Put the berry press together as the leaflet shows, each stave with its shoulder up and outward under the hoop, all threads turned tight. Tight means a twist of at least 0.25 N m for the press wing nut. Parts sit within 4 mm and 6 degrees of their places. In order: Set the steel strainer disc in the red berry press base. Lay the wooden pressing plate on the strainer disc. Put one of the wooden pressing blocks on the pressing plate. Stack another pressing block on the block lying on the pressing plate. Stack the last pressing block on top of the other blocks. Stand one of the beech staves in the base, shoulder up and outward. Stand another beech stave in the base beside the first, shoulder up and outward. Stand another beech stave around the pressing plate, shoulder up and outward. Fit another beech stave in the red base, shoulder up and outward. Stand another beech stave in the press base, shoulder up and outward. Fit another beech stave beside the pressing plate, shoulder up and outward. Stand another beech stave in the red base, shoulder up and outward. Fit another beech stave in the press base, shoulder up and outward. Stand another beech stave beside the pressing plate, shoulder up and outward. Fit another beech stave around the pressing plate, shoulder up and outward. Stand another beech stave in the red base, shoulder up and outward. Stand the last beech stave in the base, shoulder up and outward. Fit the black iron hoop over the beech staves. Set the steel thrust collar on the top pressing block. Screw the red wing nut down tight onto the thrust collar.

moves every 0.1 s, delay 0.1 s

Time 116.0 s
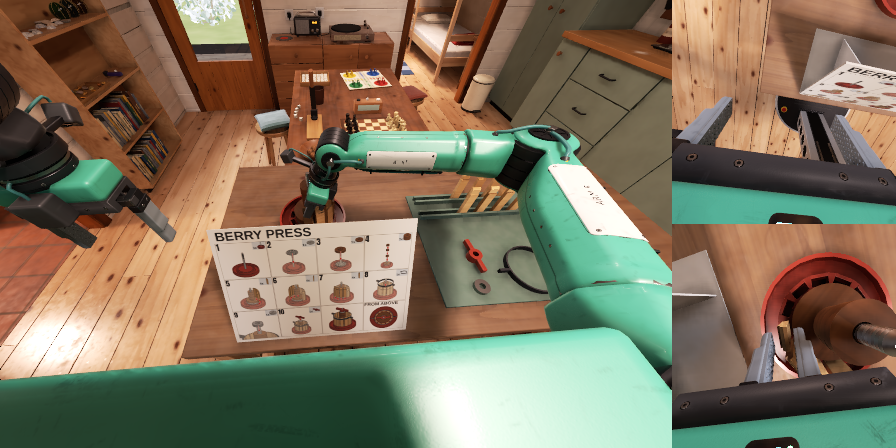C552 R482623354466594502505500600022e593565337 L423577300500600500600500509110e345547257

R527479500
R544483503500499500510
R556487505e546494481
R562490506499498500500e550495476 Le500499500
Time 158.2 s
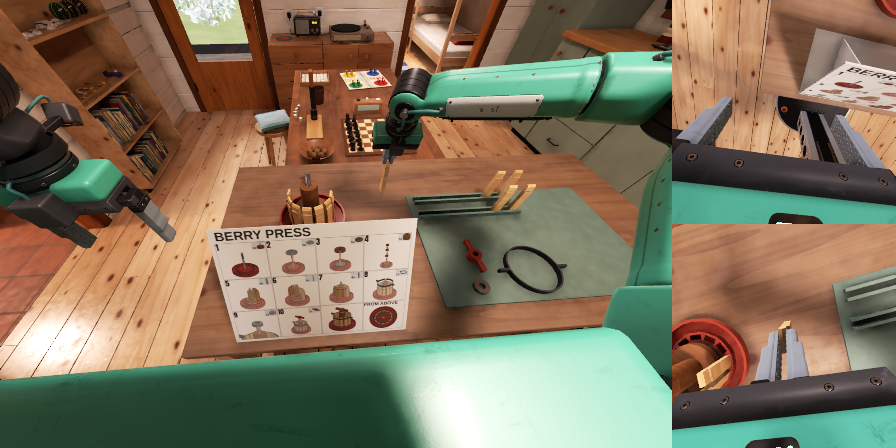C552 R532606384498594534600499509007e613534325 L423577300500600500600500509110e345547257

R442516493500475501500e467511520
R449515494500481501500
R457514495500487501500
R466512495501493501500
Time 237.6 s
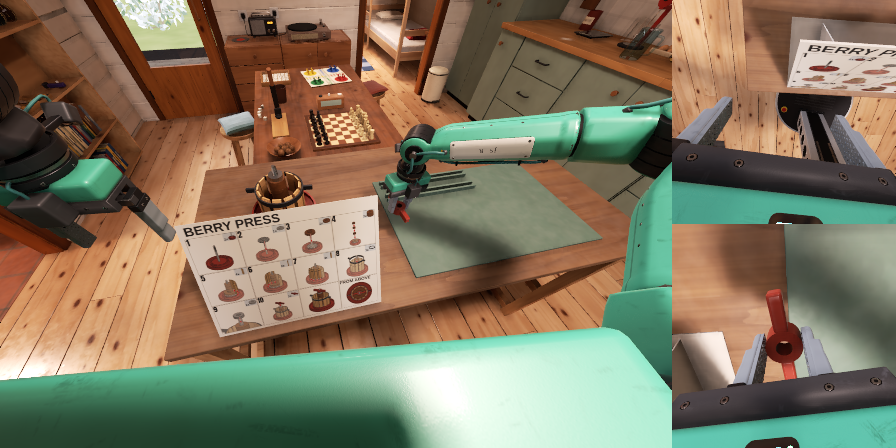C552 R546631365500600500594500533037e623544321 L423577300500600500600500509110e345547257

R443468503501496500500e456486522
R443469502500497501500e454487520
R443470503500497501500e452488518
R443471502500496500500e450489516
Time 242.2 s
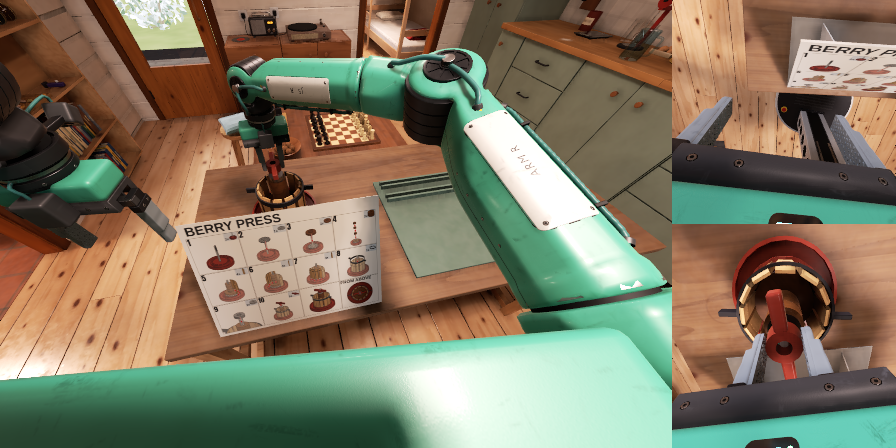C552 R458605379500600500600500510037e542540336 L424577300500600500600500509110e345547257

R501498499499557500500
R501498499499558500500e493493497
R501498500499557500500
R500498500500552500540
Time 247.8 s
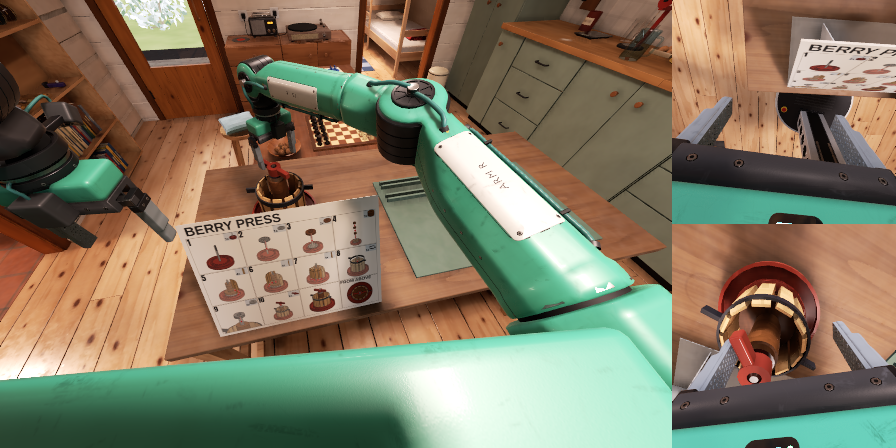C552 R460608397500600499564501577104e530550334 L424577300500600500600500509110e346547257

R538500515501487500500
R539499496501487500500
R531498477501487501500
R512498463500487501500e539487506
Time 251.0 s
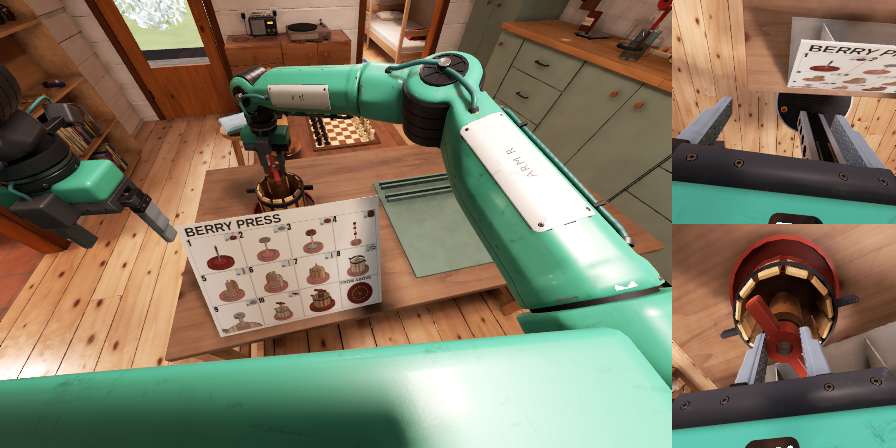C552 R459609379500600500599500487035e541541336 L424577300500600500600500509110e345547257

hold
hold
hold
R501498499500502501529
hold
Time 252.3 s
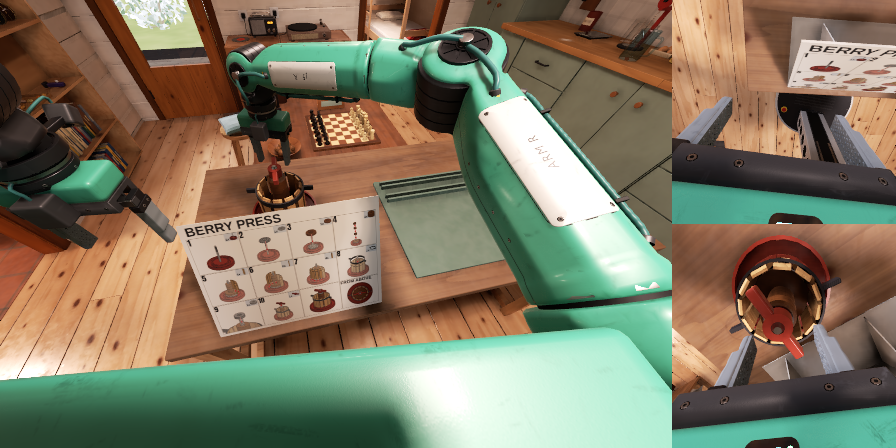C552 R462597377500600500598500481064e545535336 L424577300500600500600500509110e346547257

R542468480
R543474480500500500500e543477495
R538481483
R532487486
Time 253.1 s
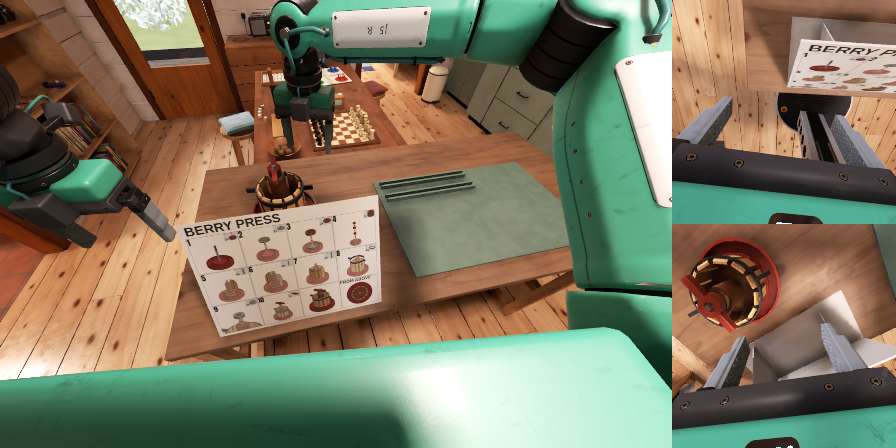C552 R488582367499600500598501481080e576519332 L423577300500600500600500509110e345547257

R502499498
hold
hold
hold
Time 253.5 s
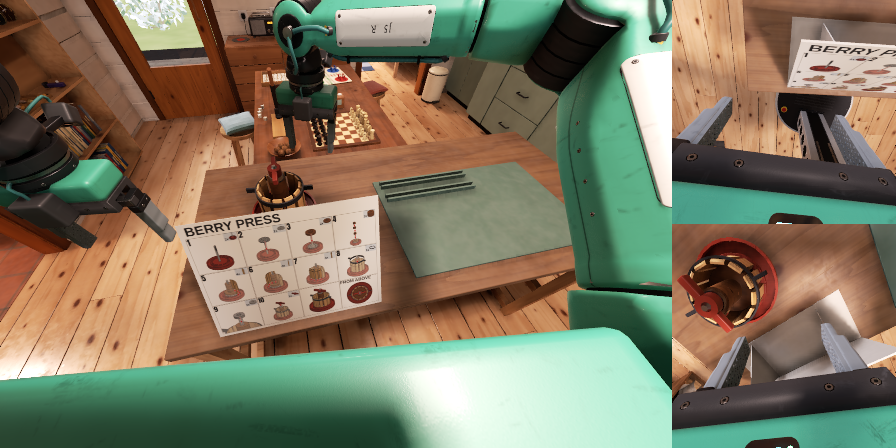C552 R488582366500600500598500481080e576519332 L423577300500600500600500509110e345547257

hold
hold
hold
hold
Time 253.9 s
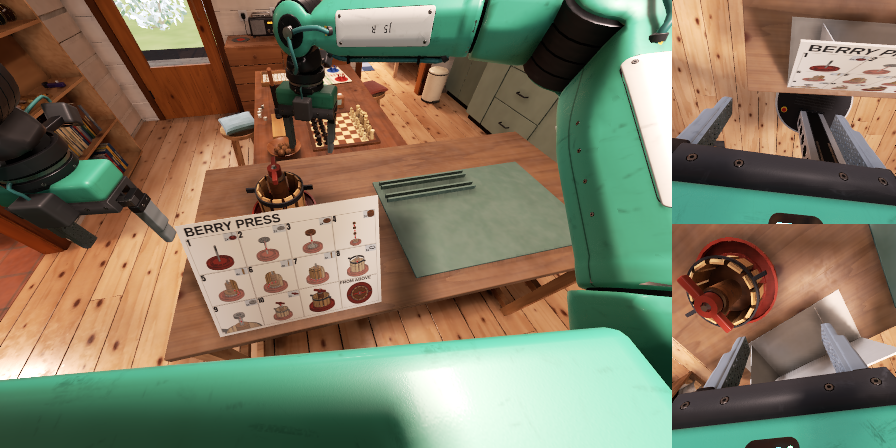C552 R488582366500600500598500481080e576519332 L423577300500600500600500509110e345547257

hold
hold
hold
hold
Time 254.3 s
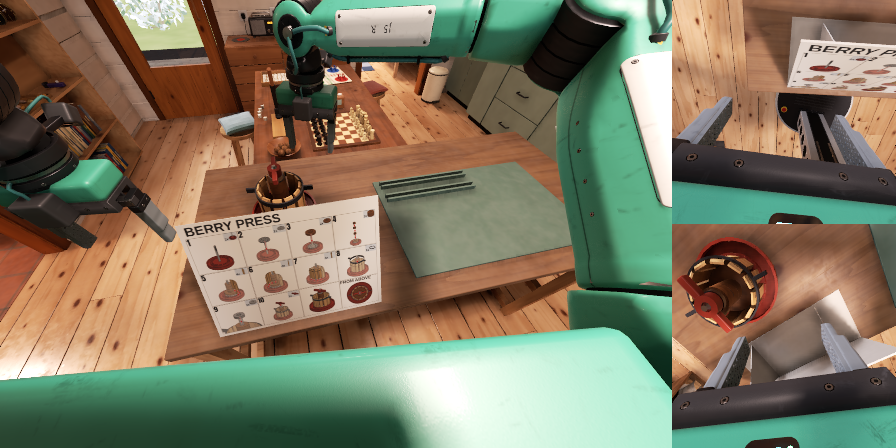C552 R488582366500600500598500481080e576519332 L423577300500600500600500509110e345547257

done
